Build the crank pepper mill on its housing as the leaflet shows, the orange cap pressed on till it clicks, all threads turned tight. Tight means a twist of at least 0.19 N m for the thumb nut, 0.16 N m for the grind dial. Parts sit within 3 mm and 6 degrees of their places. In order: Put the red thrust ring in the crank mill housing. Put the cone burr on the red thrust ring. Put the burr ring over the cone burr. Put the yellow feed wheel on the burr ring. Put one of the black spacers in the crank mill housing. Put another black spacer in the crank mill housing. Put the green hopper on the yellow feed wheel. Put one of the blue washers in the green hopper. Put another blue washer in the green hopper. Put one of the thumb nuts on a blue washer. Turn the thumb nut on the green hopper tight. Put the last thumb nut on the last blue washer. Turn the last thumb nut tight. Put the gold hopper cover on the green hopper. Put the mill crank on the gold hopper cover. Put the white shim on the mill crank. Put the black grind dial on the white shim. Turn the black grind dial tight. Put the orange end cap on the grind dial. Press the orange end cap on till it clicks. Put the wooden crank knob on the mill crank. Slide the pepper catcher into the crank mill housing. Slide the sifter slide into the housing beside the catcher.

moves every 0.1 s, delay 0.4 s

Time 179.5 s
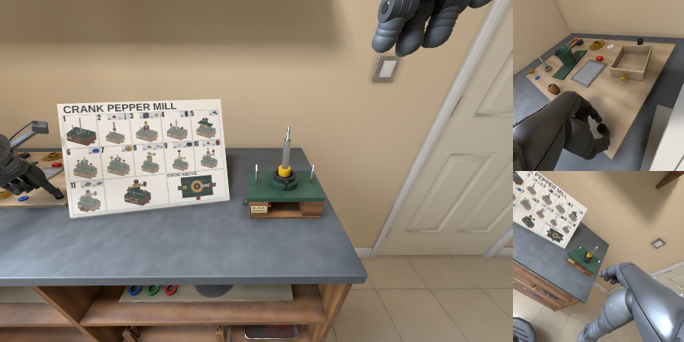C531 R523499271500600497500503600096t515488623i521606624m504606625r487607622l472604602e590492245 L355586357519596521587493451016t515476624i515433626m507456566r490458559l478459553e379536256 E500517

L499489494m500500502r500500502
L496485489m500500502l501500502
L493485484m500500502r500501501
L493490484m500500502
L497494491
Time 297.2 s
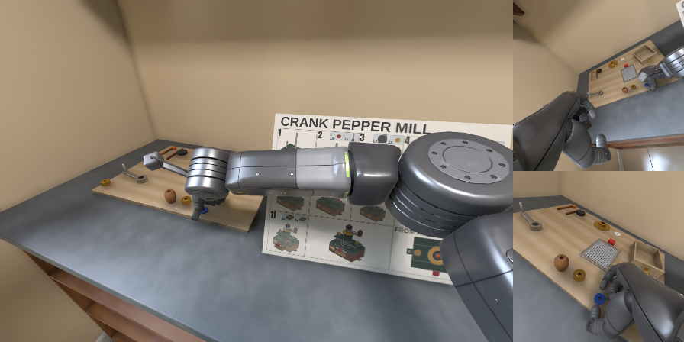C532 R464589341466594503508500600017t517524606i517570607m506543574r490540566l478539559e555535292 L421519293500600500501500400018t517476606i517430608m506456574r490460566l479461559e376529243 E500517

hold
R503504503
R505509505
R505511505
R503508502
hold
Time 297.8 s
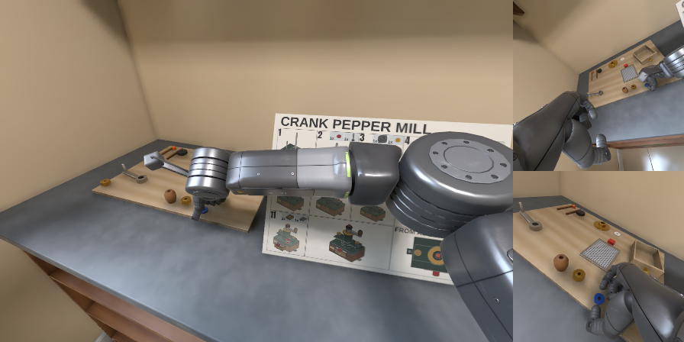C532 R465589341466594503508500600017t517524606i517570607m506543574r490540566l478539559e555535292 L421519293500600500501500400018t517476606i517430608m506456574r490460566l479461559e376529243 E500517

hold
hold
hold
hold
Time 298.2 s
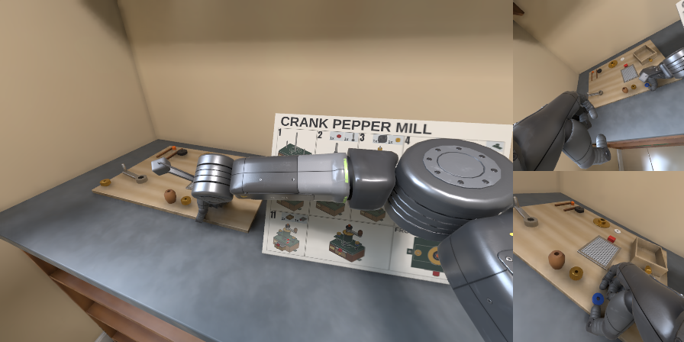C532 R466593343466594503508500600017t517524606i517570607m506543574r490540566l478539559e556537292 L421519293500600500501500400018t517476606i517430608m506456574r490460566l479461559e376529243 E500517

R501500499
R501501499
R501501499
R501499499
Rt500500501
hold
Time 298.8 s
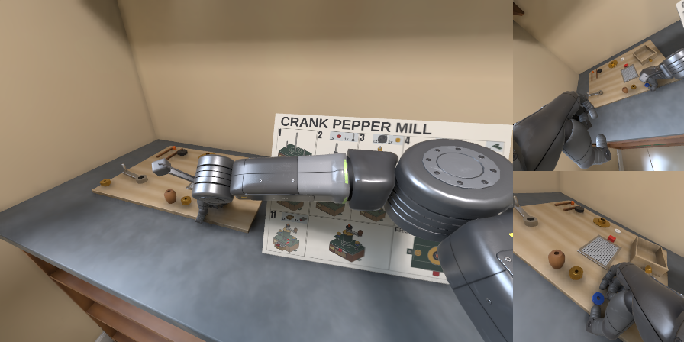C532 R466593343466594503508500600017t517524606i517570607m506543574r490540566l478539559e556537293 L421519293500600500501500400018t517476606i517430608m506456574r490460566l479461559e376529243 E500517

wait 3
Rt500502500i500498500
Rt500505500i500495500
hold
Ri500495500
R501499500i500495500
Rt500502500i501495500
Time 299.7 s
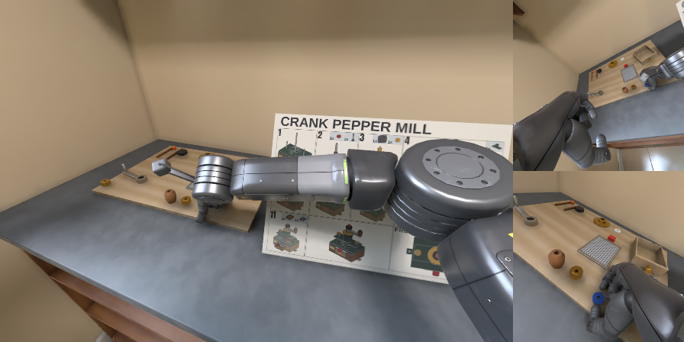C532 R466593343466594503508500600015t517525606i517568607m506543574r490540566l478539559e556537293 L421519293500600500501500400018t517476606i517430608m506456574r490460566l479461559e376529243 E500517

Rt500502500i501495500
Rt500503500i500498500
Rt500501499i500499499
Rt500503498i500497498m500500497r500500497l501500498
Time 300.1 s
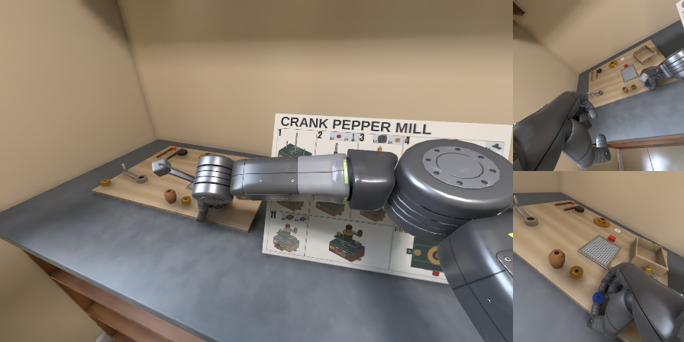C532 R466593343466594503508500600008t517529606i518562608m506543574r490540566l478539559e556537293 L421519293500600500501500400018t517476606i517430608m506456574r490460566l479461559e376529243 E500517

R501498499
R501493499t500503499i501496499m500500497r500500497l501500497
R502487497t500501499i501496499m500500497r500500497
R507479491m500500497l500500498
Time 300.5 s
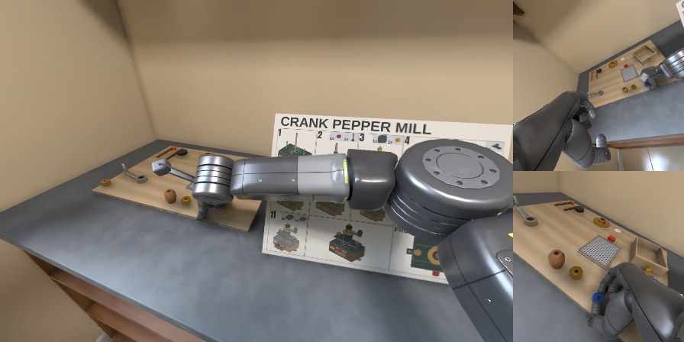C532 R466593343466594503508500600007t518530606i518561608m506543573r490540565l479540559e556537293 L421519293500600500501500400018t517476606i517430608m506456574r490460566l479461559e376529243 E500517

R513473482r500501498l500501498
R521468472
R525468465
R527469462
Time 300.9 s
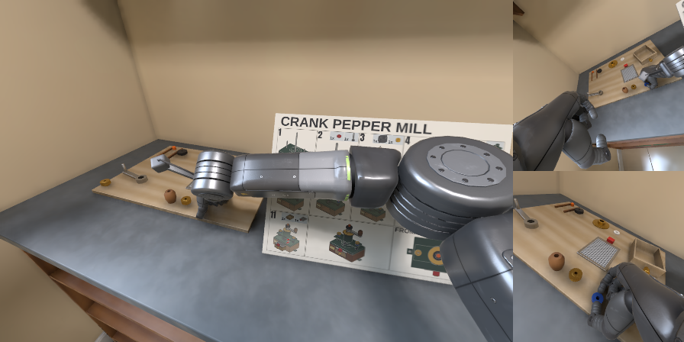C532 R467589342466594503508500600007t518530606i518561608m506544569r490540562l479540556e557535292 L421519293500600500501500400018t517476606i517430608m506456574r490460566l479461559e376529243 E500517

R526472464
R522477470i500496498
R516483478t499502499i500495498m500501499r499501499l500500499
R509490487t500503499m500501498r499501498
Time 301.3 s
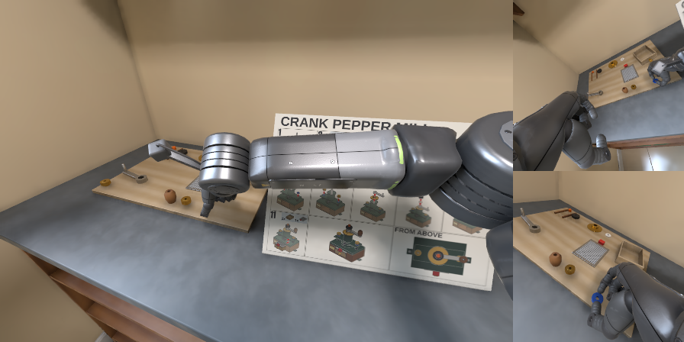C532 R475577330466594503508499600007t518530606i518561608m506543568r490541561l479541555e568526288 L421519293500600500501500400018t517476606i517430608m506456574r490460566l479461559e376529243 E500517

Rt500501499i501496498
Rr500500499
Rm500500501r500500501
Rl501500501
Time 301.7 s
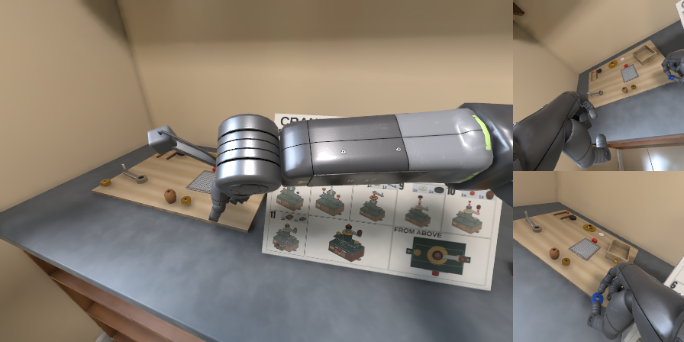C532 R481570321466594503508499600007t518530607i518561608m506544568r490541560l479541554e574522284 L421519293500600500501500400018t517476606i517430608m506456574r490460566l479461559e376529243 E500517

B498498498
B493491493
B486482485
B478472477
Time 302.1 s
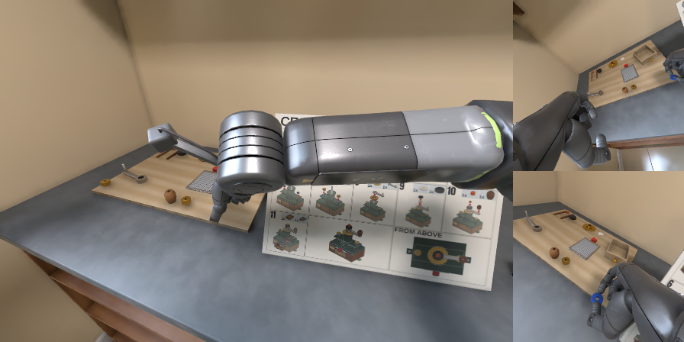C532 R482570320466594503508500600007t518530607i518561608m506544567r490541559l478541554e575522284 L421519293500600500501500400018t517476606i517430608m506456574r490460566l479461559e376529243 E500517

R505497497500500501500 B471464469
B466457464
B461451459
B458448456
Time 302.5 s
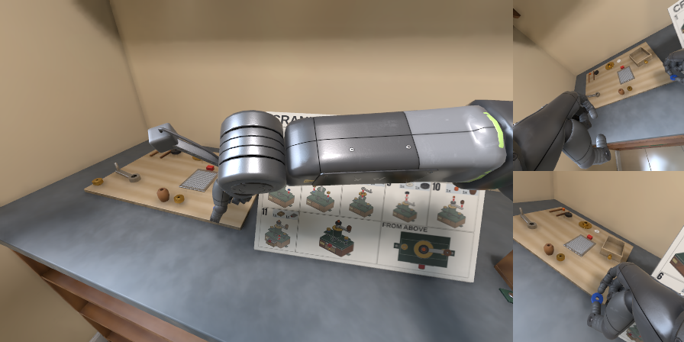C532 R483570320467594503508500600007t518530607i518561608m506544567r490542560l479541555e575522285 L421519293501600500501500400018t517476606i517430608m506456574r490460566l479461559e376529242 E500517

B455446454
B455447454
B458449457
B462453460
